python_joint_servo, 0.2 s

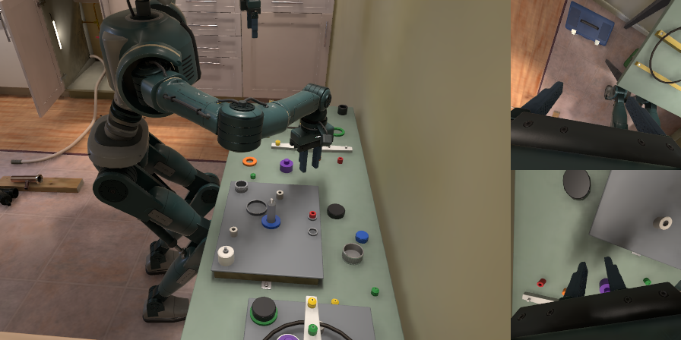R joints 95 59 -104 106 -90 80 -62, 441 -282 79, 0 0 -100, -94 -34 0, 31. L joints -17 114 26 106 113 -90 25, 387 402 250, 0 0 -100, 0 -100 0, 110. Torso joints 273. Base. Camera 145 -1172 741, 13 80 -59, 99 -16 0
right.servo_j([1.657, 1.029, -1.812, 1.858, -1.575, 1.401, -1.091])
right.gripper.move(0.031)
left.servo_j([-0.300, 1.982, 0.445, 1.848, 1.979, -1.572, 0.431])
left.gripper.move(0.110)
torso.move(0.273)
base.move(0.000, 0.000, 0.000)

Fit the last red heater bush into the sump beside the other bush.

right.servo_j([1.642, 0.862, -1.822, 1.692, -1.550, 1.368, -1.092])
left.servo_j([-0.299, 1.983, 0.446, 1.846, 1.981, -1.575, 0.429])
torso.move(0.272)
